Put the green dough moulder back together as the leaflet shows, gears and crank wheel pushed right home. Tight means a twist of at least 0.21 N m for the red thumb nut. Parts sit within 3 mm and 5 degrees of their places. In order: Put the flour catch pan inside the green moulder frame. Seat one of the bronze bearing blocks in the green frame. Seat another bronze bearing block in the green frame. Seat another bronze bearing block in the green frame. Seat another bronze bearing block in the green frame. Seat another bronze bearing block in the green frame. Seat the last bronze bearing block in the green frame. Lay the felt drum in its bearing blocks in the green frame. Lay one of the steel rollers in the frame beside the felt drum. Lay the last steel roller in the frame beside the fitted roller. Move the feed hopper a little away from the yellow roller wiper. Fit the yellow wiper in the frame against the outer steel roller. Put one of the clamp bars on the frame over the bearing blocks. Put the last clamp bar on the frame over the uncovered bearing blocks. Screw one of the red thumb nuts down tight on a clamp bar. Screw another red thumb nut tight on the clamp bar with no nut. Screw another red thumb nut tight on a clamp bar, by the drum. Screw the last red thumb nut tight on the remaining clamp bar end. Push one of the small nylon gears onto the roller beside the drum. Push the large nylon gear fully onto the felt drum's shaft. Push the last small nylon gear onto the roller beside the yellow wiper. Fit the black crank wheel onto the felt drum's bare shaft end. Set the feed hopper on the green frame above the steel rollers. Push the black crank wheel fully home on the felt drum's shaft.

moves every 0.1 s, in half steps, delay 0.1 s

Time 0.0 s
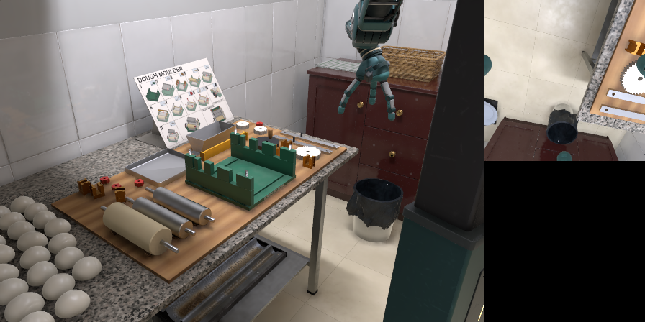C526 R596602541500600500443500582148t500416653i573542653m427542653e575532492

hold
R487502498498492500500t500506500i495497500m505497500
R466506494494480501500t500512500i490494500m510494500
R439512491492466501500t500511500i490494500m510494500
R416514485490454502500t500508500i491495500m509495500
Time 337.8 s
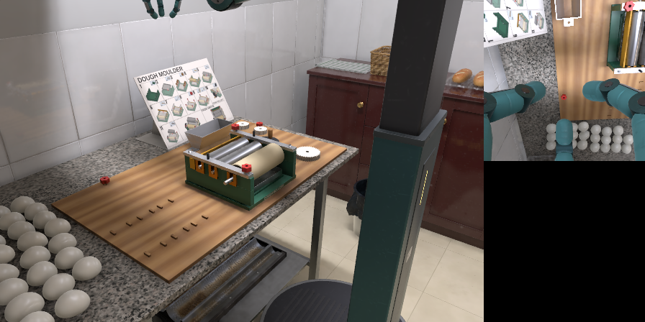C526 R437537583500600500530500405043t500470652i526515652m474515653e488520541

R500552500e502552500
R500552500e502550500
R500550500e502548500
R500544500e500544500
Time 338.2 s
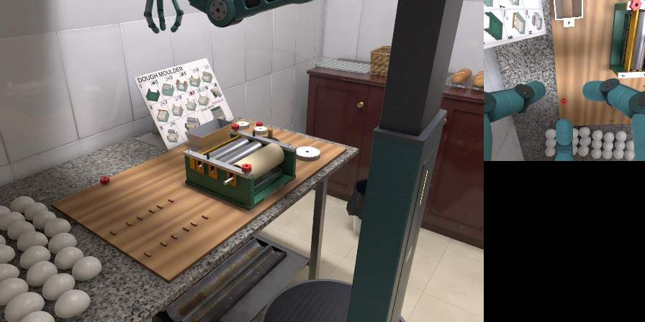C526 R437547583500600500530500405043t500470652i526515652m474515653e489528541

R500542500e500544500
R500544500e500546500
R500546500e500546500
R500546500e500546500
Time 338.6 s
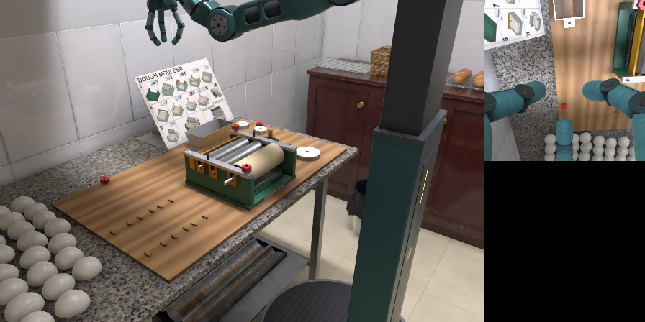C526 R437558583500600500530500405043t500470652i526515652m474515653e489540541

R500546500e500546500
R500546500e500548500
R500542500e500544500
R500544500e500544500
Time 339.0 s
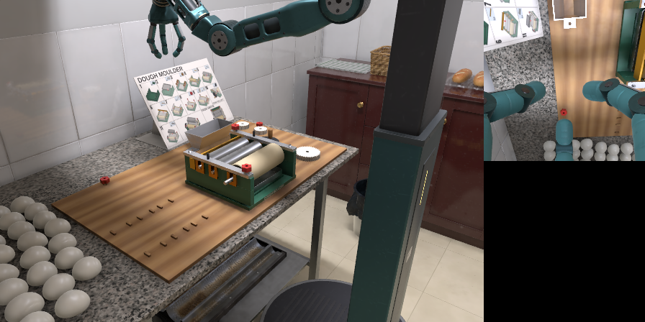C526 R437566583500600500530500405043t500470652i526515652m474515653e489548541

R500542500e500544500
R500544500e500546500
R500546500e500546500
R500548500e502548500
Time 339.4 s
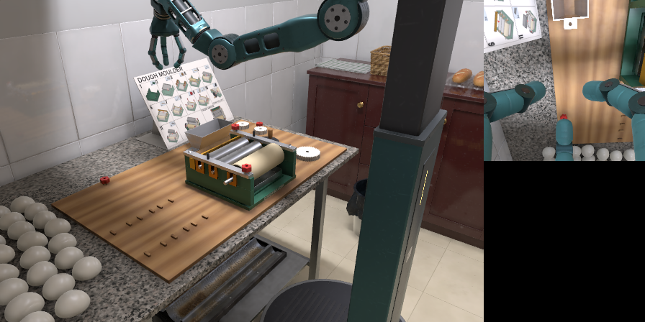C526 R437577583500600500530500405043t500470652i526515652m474515653e489560541

R500544500e500544500
R502542500e500544500
R502544500e500544500
R500542500e500542500
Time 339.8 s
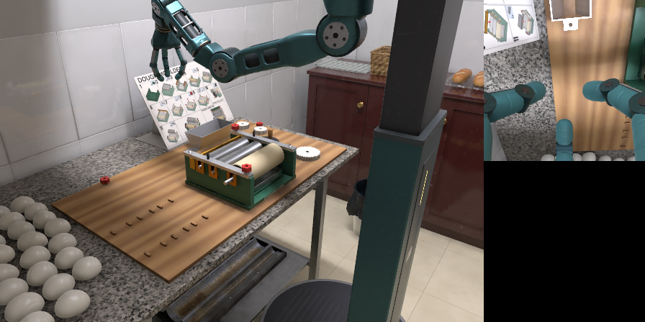C526 R437585583500600500530500405043t500470652i526515652m474515653e489567541

R500542500e500542500
R500542500e500542500
R500542500e500542500
R500542500e500542500
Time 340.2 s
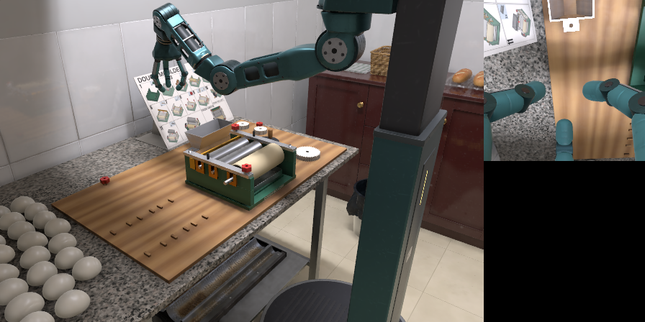C526 R437594583500600500530500405043t500470652i526515652m474515653e489576541

R500540500e500542500
R500542500e500542500
R500542500e500542500
R500542500e500542500
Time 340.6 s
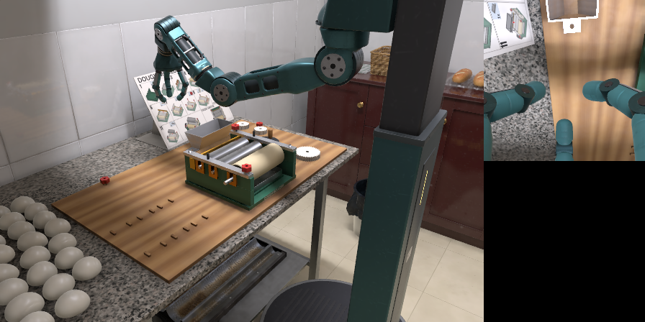C526 R437603583500600500530500405043t500470652i526515652m474515653e489585541

R500540500e500542500
R500540500e500540500
R500536500e500538500
R500528500e498532502
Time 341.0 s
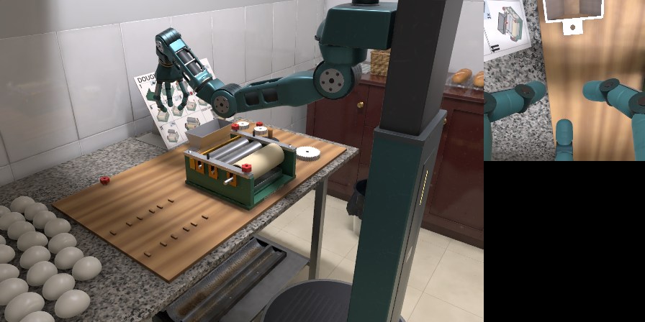C526 R437613583500600500530500405043t500470652i526515652m474515653e489596541

R500520500e498524502
R500512500
hold
hold
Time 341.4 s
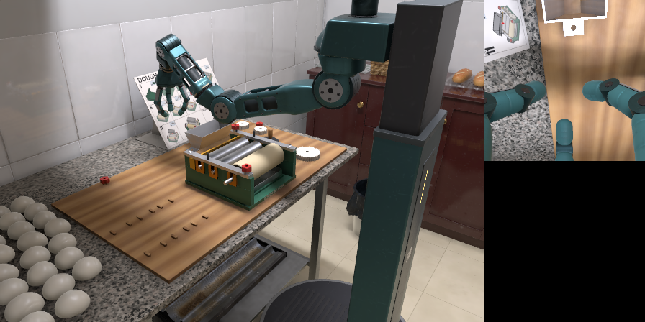C526 R437616583500600500530500405043t500470652i526515652m474515653e488599541

hold
R500502500
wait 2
B492500500
B477500500
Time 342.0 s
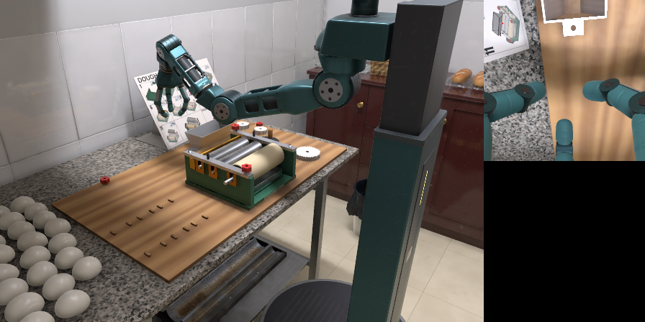C526 R437616583500600500530500405043t500470652i526515652m474515653e488599541

B461500500
B452500500
B450500500
B456500500
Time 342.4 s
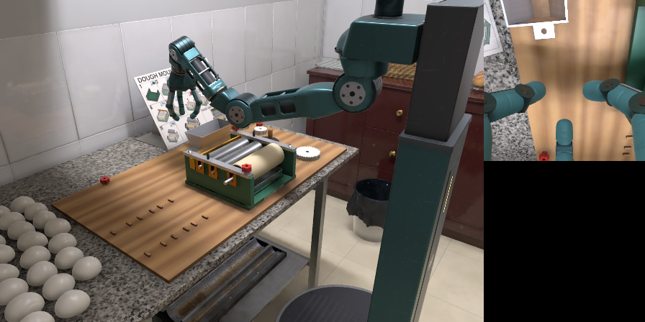C526 R451616573500600500530500405043t500470652i526515652m474515653e500599533

B469500500
hold
B498500506
B501500518
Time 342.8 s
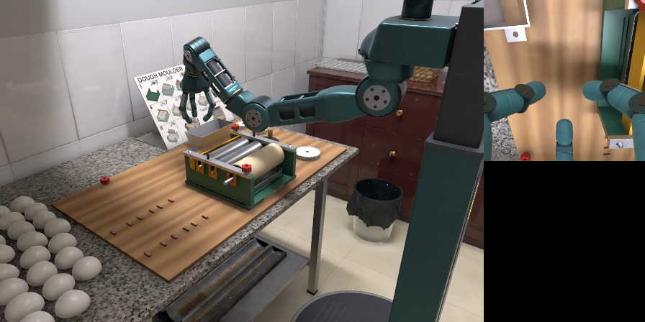C526 R459616566500600500531501405043t500470652i526515652m474515653e510599525

B501500532
R501496494 B501500545
B500500555
B499500564
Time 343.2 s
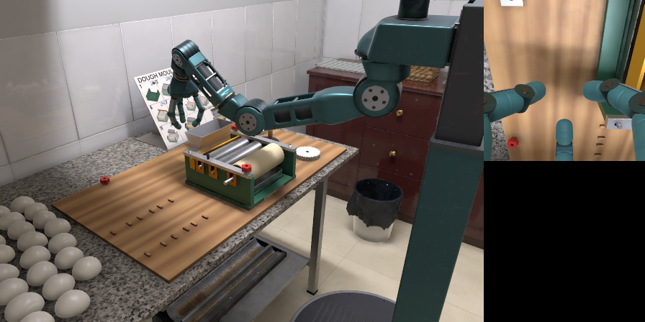C526 R451616551500600500540500408043t500470652i526515652m474515653e507599518

R498502498500498500500 B500500570
B500500576
B500500578
B500500578
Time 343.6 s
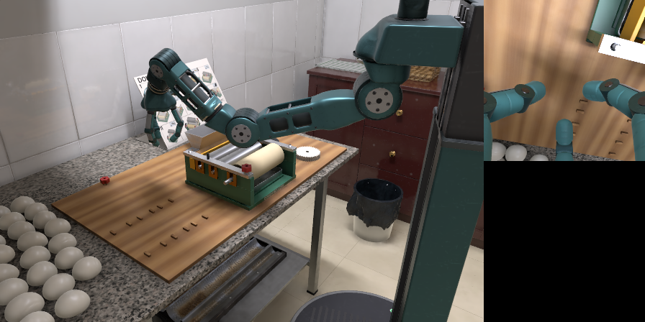C526 R438616518500600500559500419043t500470652i526515652m474515653e500599498

B500500575
B500500570
B500500563
B500500554
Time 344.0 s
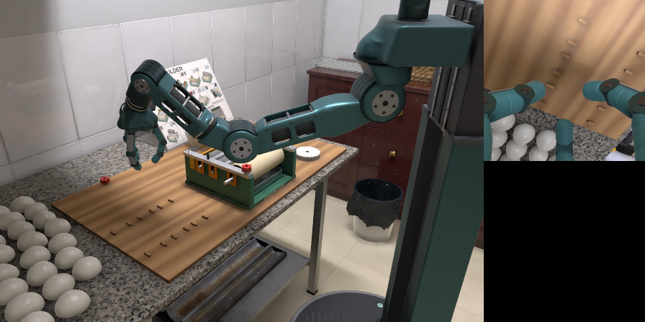C526 R432616482500600500575500434043t500470652i526515652m474515653e497599476

R500500502 B500500543
B500500530
R501500504 B500500518
hold
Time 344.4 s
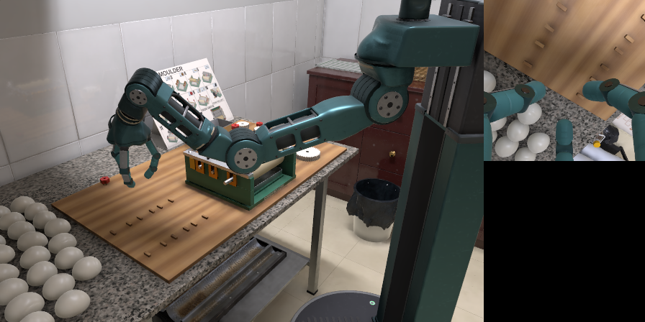C526 R433616462500600500583500444043t500470652i526515652m474515653e498599461

R499500504500502500500
hold
hold
hold
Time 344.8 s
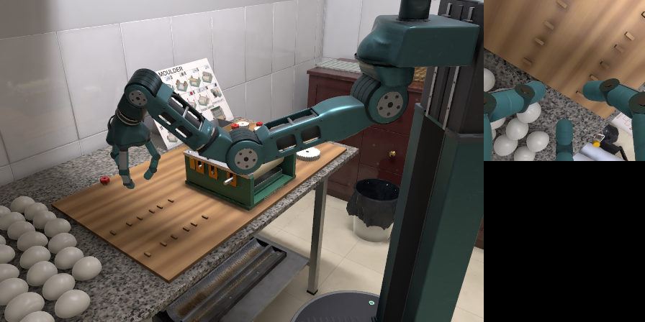C526 R432616463500600500582500443043t500470652i526515652m474515653e498599461

hold
B507500500
B520500500
B536500500
B548500501
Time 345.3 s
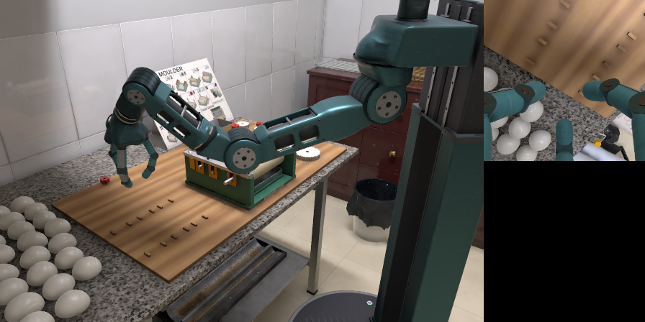C526 R430615463499600500582501443043t500470652i526515652m474515653e495599461

B555500501
B555500500
B549500500
B538500500
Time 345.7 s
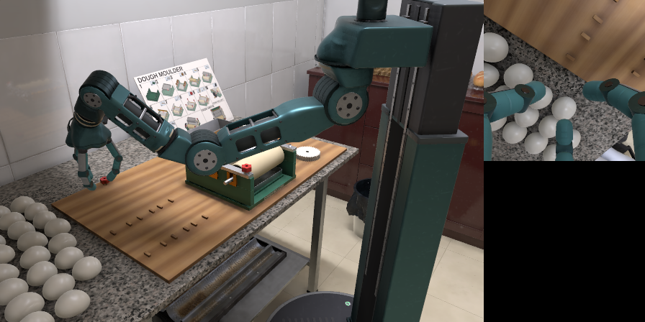C526 R407617462500600500582500443043t500470652i526515652m474515653e473599460

B522500500
hold
hold
hold
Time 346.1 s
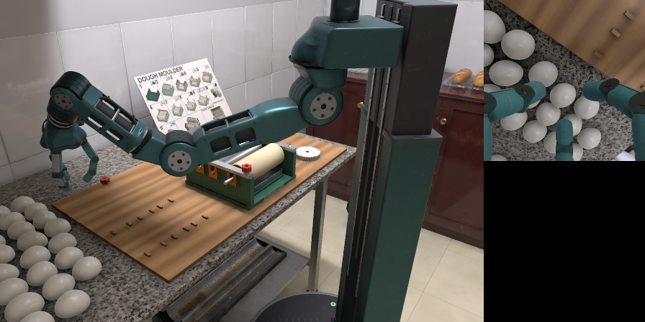C526 R395617462500600500582500443043t500470652i526515652m474515653e462599460

hold
hold
hold
hold
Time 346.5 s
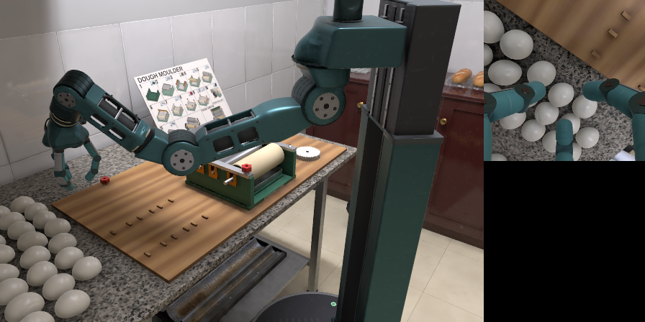C526 R396616462500600500582500443043t500470652i526515652m474515653e462599460

hold
hold
hold
R506504519504506497500
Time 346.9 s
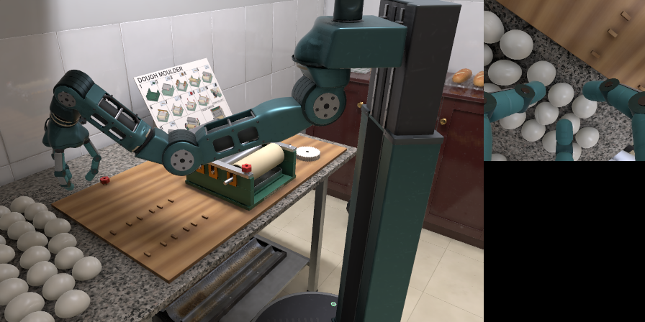C526 R397616462500600500582500443043t500470652i526515652m474515653e462599460

R516506544507512495500
R523508569509518492500
R526512585510522490500
R522518594510522488500
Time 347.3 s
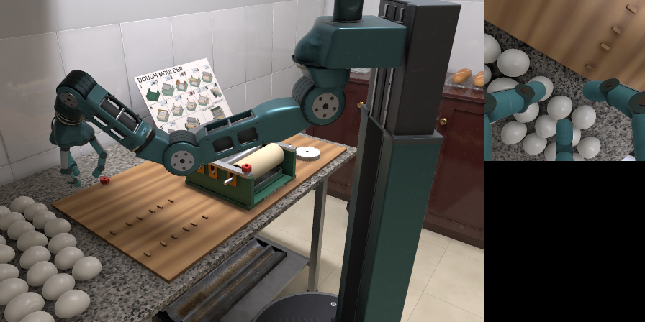C526 R399617470503600504577500437043t500470652i526515652m474515653e462601463

R514522597508520490500
R500530598507514493500
R485538594503508495500
R473544593498504500500
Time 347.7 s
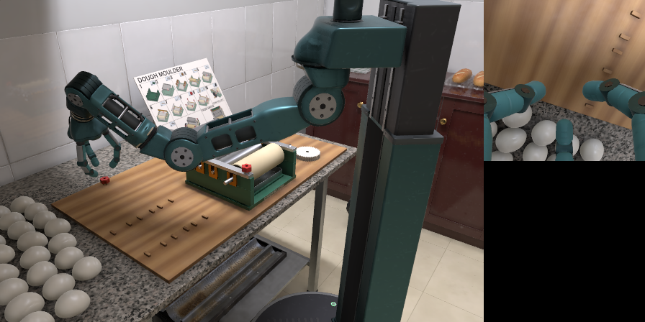C526 R402623493512599509567499426043t500470652i526515652m474515653e462602476

R464546590494500503500
R461548587493496507500
R461550585492494510500
R463550582492494512500
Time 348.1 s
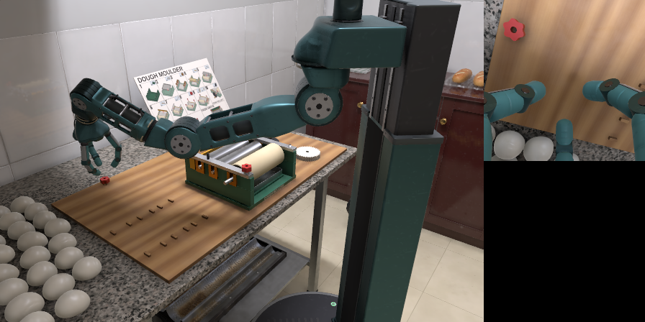C526 R396632510511599506567497426043t500470652i526515652m474515653e462599485

R466548578494496513500
R473540562494496513500
R480528545496496511500
R486514525
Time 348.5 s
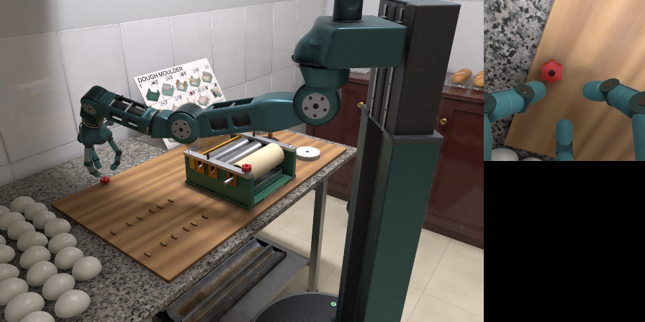C526 R389643527503600500570498429043t500470652i526515652m474515653e463592497

hold
hold
R500500498500500502500
hold
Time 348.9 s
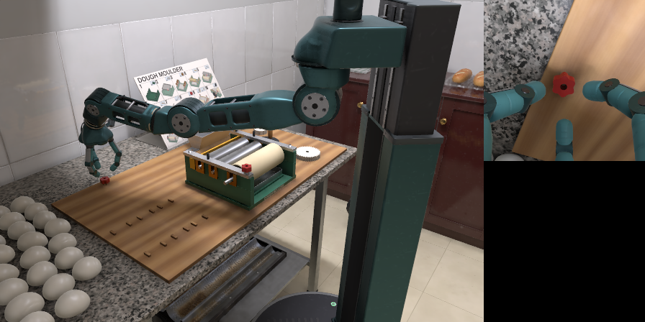C526 R388644529501600500570500429043t500470652i526515652m474515653e463591498

R500500500
hold
hold
R504488491501502496500
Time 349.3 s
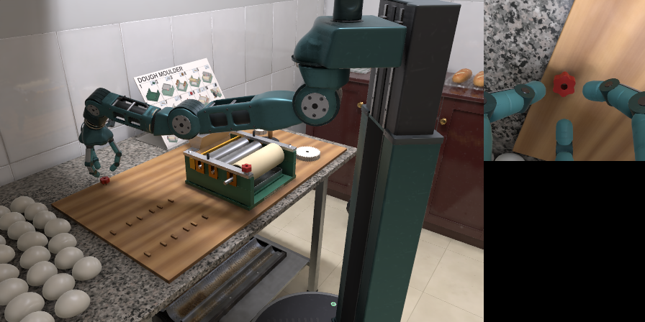C526 R388644529500600500571500429043t500470652i526515652m474515653e463592498

R511478482501506494500
R512470477503510493500
R513470481503510493500
R505476495500508498500
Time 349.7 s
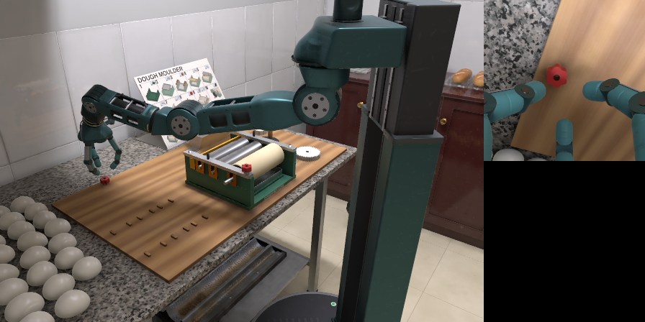C526 R389640526504600501567498426043t500470652i526515652m474515653e462592496

R496488513498506502500
R488500525497504507500
R484508525498500509500
R491506516
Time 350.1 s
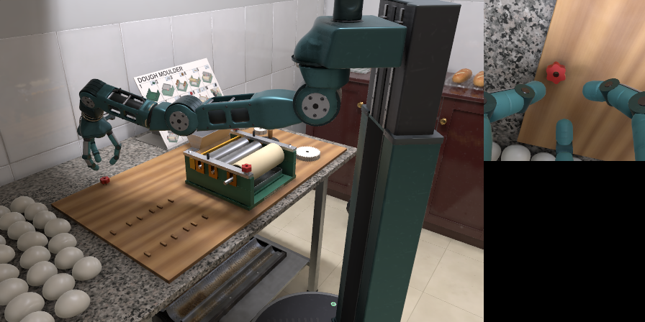C526 R388638528502600500564499423043t500470652i526515652m474515653e462588497

R497502507500500502500
hold
hold
R500502500
R500510500e500508500
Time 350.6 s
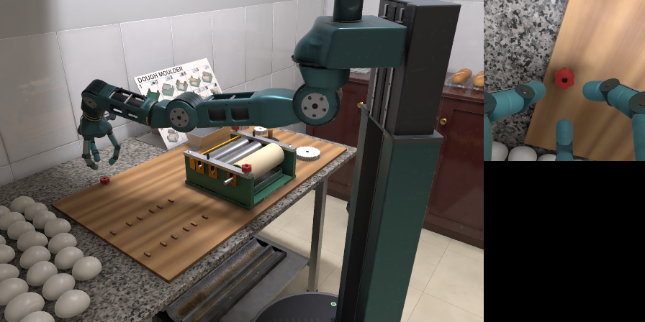C526 R387638530500600500564500423043t500470652i526515652m474515653e462587498

R500524500e500522500
R500532500e500532500
R500526500e500526500
Re498512500
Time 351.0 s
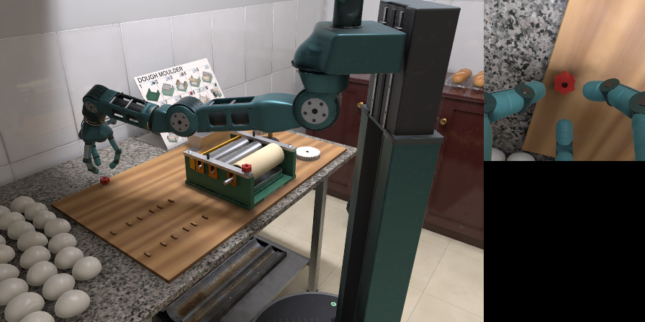C526 R388643530500600500564500423043t500470652i526515652m474515653e462591498

hold
hold
hold
hold
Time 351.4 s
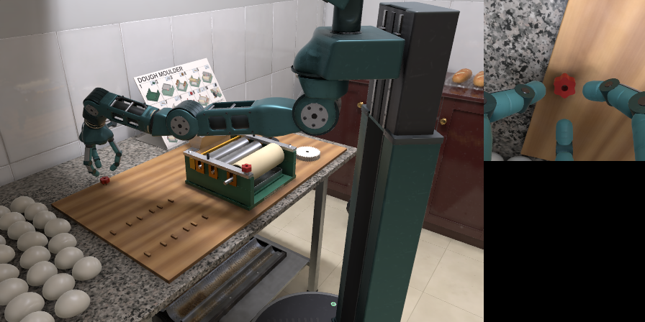C526 R388644530500600500564500423043t500470652i526515652m474515653e462593498

R500510500
R500518500
R500528500
R500532500
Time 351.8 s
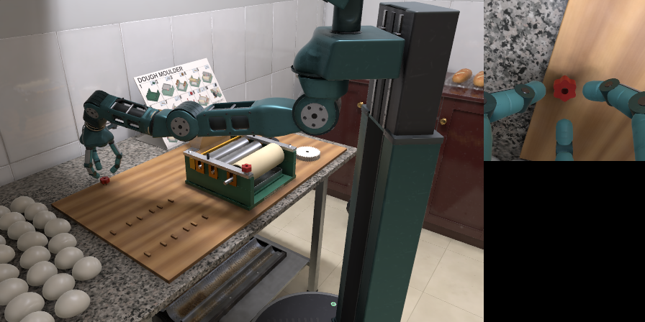C526 R387647530500600500564500423043t500470652i526515652m474515653e462594498

R500532500
R500526500
R500520498
R500514498
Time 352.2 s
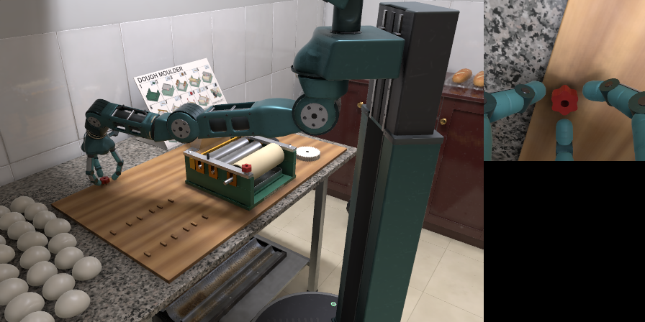C526 R388653530500600500564500423043t500470652i526515652m474515653e462595498

R500506500
hold
hold
hold
Rt500504501i496498501m505497500
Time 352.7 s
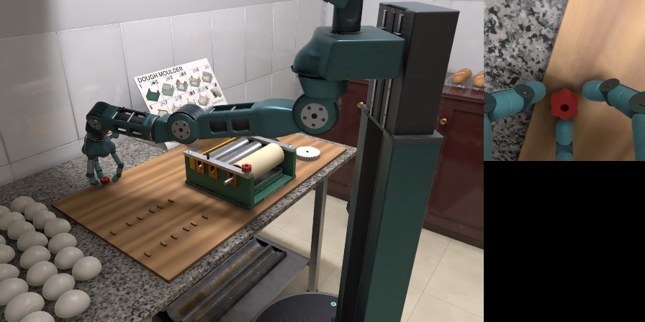C526 R388654530500600500564500423043t500470652i526515652m474515653e462596498

hold
Rt500505500i496498500m505497500
Rt500506500i495497500m505497500
Rt500506500i495497500m505497500
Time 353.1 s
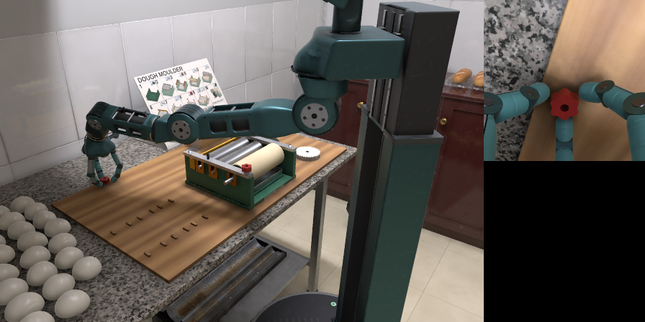C526 R388654530500600500564500423033t500475653i522513653m479512653e462596498

Rt500505500i495497500m505497500
Rt500502499i498499499m502499499
Rt500506497i492495496m508495496
Rt500511495i486492492m514492492
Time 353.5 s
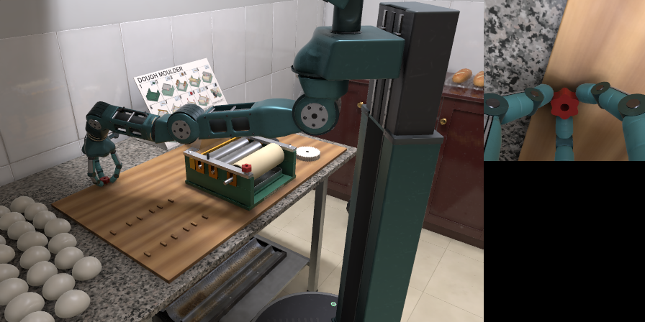C526 R388654530500600500564500423027t500478653i519511653m481511653e462596498

Rt500514493i482490490m517490490
R500496500t500513494i483490491
R500490500
R500480500m516491492
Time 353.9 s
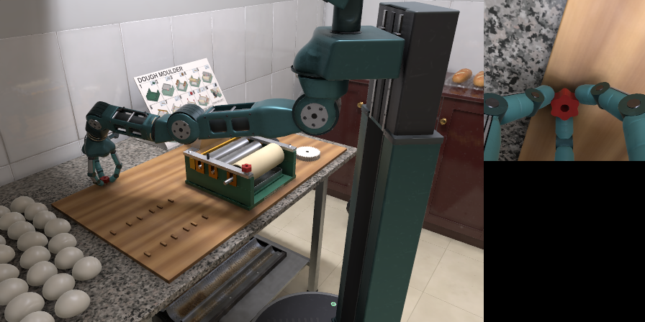C526 R388653530500600500564500423024t500480652i518511652m483510652e462596498

R500472500
R500472500
R500474500
R500482500
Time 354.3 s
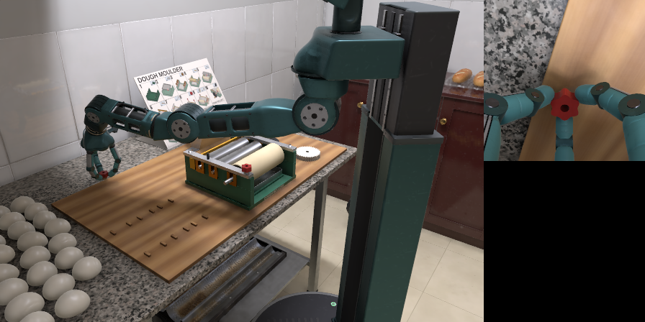C526 R388648530500600500564500423024t500480652i518511652m483510652e462595498

hold
hold
hold
R500496500
R500490500e500490500
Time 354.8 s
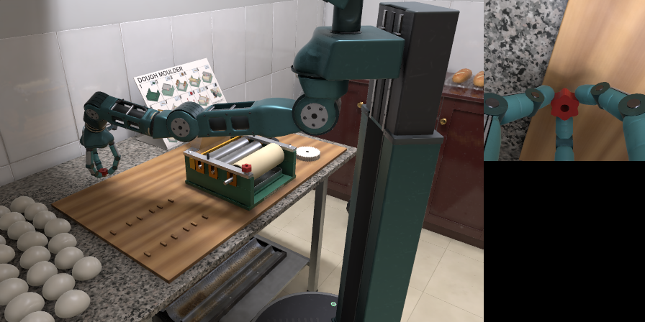C526 R387647530500600500564500423024t500480652i518511652m483510652e462594498

R500482500e500482500
R500474500e500474500
R502468500e500468500
R500458500e500458500
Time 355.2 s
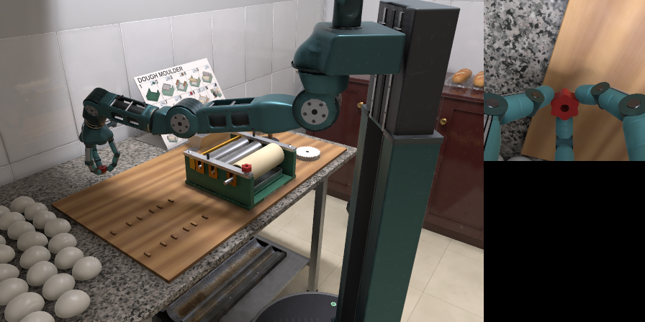C526 R387643530500600500564500423024t500480652i518511652m483510652e462591498

R500452500e500454500
R500448500e500454500
R502450498e500456500
R502452498e500454500
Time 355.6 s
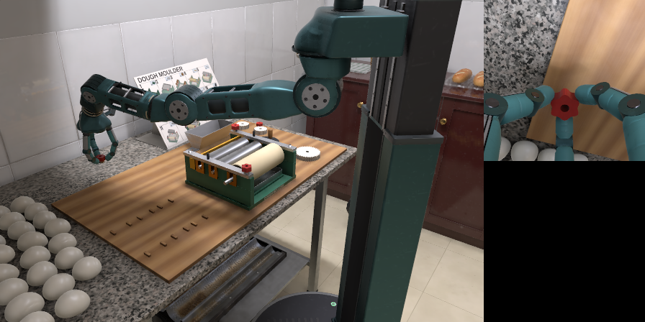C526 R387633530500600500564500423024t500480652i518511652m483510652e462581498

R500456500e500454500
R500458500e500454500
R500458500e500456500
R500454500e500456500
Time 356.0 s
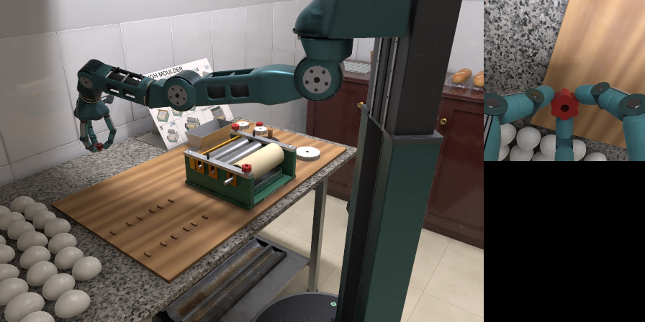C526 R387623530500600500564500423024t500480652i518511652m483510652e462572498

R500456500e500458500
R500460500e500460500
R502462500e500460500
R500458500e500458500
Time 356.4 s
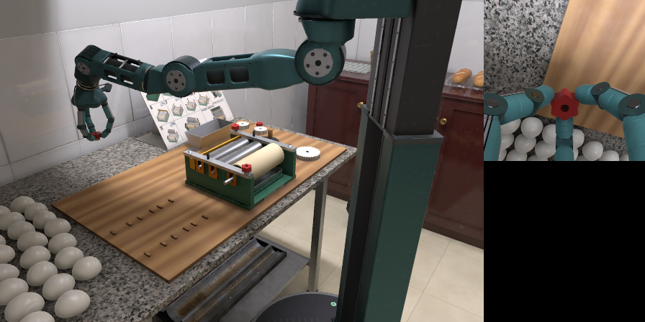C526 R387613530500600500564500423024t500480652i518511652m483510652e462561498

R500458500e500458500
R500456500e500456500
R500456500e500456500
R500458500e500458500
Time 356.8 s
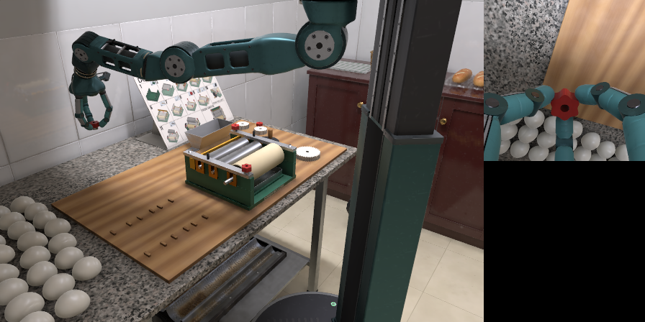C526 R387605530500600500564500423024t500480652i518511652m483510652e462554498

R502458500e500460500
R500458500e500458500
R500458500e500458500
R500460500e500458500
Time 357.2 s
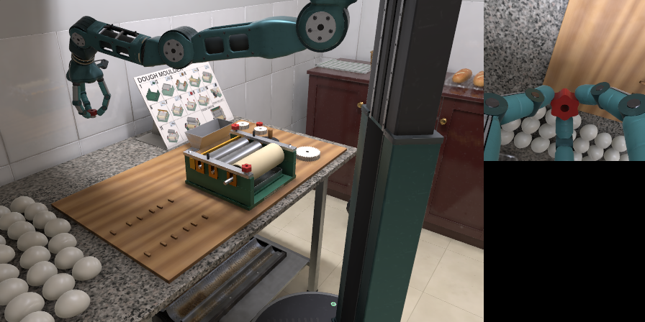C526 R387596530500600500564500423024t500480652i518511652m483510652e462545498

R500458500e500458500
R500458500e500458500
R500460500e500460500
R502460500e500460500
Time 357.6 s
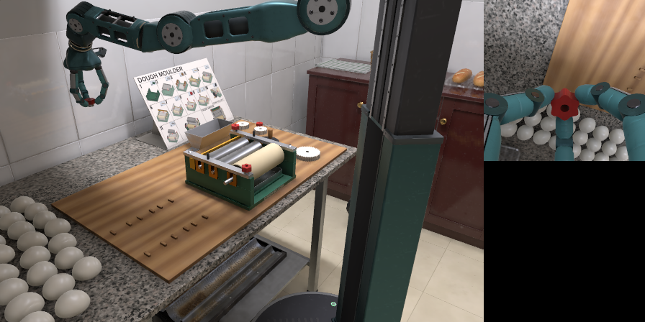C526 R387587530500600500564500423024t500480652i518511652m483510652e462536498

R502460500e500458500
R500464500e500456500
R500472500e500462500
R500480500e498476500
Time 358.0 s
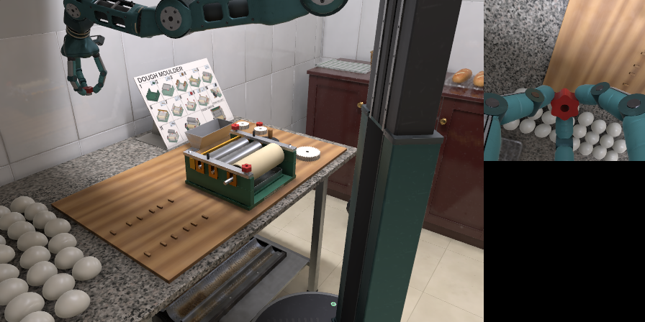C526 R388579530500600500564500423024t500480652i518511652m483510652e462527498

R500488500e500492500
hold
hold
hold
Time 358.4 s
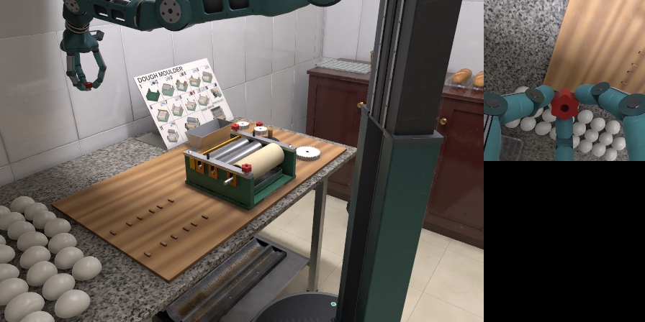C526 R388576530500600500564500423024t500480652i518511652m483510652e462524498

B497500501
B488500502
B475500505
B462500508
